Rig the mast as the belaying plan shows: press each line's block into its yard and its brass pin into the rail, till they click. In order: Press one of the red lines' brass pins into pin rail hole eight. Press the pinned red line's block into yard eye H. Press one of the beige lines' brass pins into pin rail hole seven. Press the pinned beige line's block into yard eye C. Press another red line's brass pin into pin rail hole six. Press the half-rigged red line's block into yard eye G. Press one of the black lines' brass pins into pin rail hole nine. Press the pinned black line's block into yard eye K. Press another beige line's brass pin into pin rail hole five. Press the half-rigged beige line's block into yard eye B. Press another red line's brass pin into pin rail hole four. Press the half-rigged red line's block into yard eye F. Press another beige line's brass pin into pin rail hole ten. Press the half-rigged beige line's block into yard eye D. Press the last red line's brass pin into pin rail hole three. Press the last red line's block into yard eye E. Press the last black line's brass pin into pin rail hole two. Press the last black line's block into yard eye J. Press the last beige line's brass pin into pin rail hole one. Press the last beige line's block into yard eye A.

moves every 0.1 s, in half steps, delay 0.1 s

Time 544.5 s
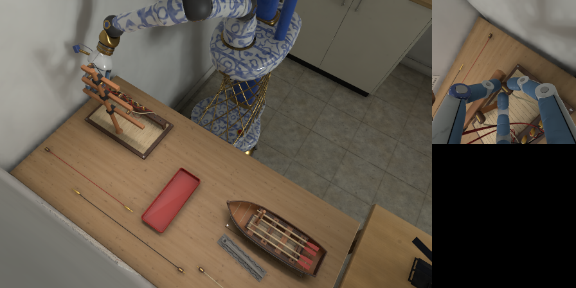C562 R391740440454575452533565569021t500481646i516509646m484509646e494660460

Ri501501500
R502500502m500499500
R504500506e502502496
R509500511i500499500
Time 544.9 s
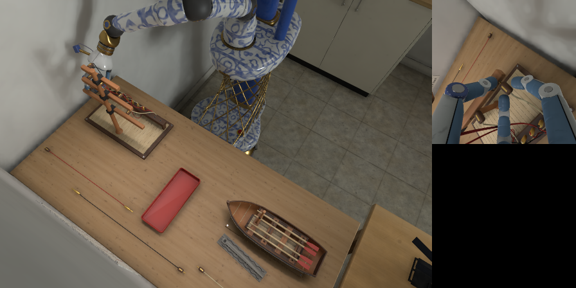C562 R391740441454575452534565569025t500480647i518511647m482510647e494660460

R513500519498498502500m501500500
R516500527494498504500
R516504527485494513500
R516508523475490522500e487496515
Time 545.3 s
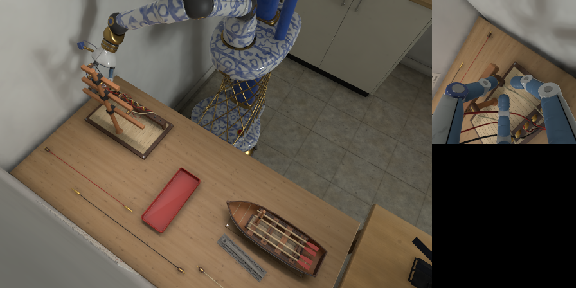C562 R394740445452570447529570566024t500480647i518510647m483510647e494658462

R513510521468488530500e473514512
R511512519462486537500e457532513
R507512522461486541500e445548518
R507514520461486543500t500503500i497499500m502498500e437564520
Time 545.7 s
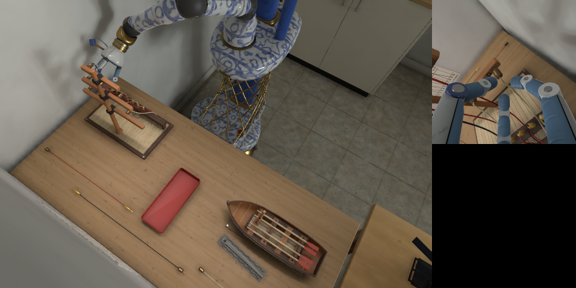C562 R397742449445541428504588547024t500480647i518510647m483510647e487663464

R505512514461488541500t500505500i495498500m504497500e434568528
R503510508462490539500t500505500m505497500e433558545
R500508504470492530500t500505500i495497500m505497500e443542550
R498502500479496521500t500505500i496497500m505497500e459526543
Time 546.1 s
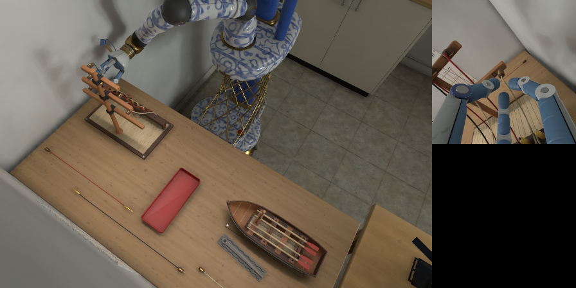C562 R397743450443507418477594524013t500486647i513508647m487507647e474675472

Rt500505500i495497500m505497500
R500500498496498504500t500505500i495497500m505497500
Rt500505500i495497500m505497500
Rt500505500i495497500m505497500
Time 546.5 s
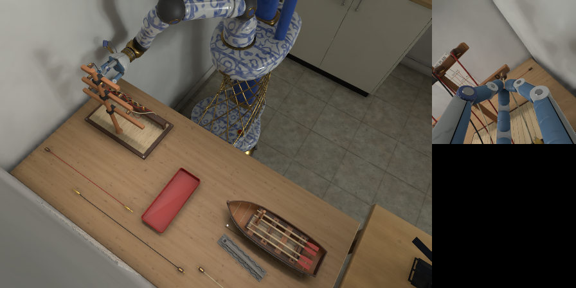C562 R397743450444500417472594519001t500492647i508504647m493504647e471676475

R500500498t500506497i493496496m508496496
R495498490500500498500t500506497i493496496m507496496e498494506
R491498483500498498500m507496496e497492510
R487498481e497492510
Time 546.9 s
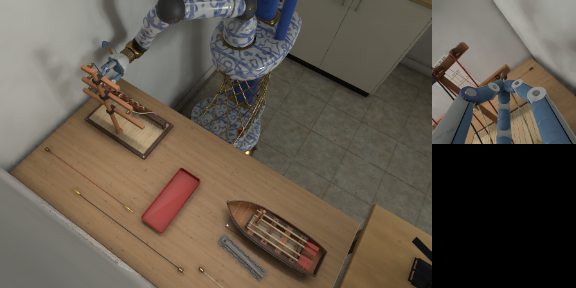C562 R396743448445501417472594519000t500493647i507504647m494504648e471676476

R486498477e497494510
R486498477e500498502
R489500481t500518490i479488485m522487484
R487498481t500529479i466480468m535480467
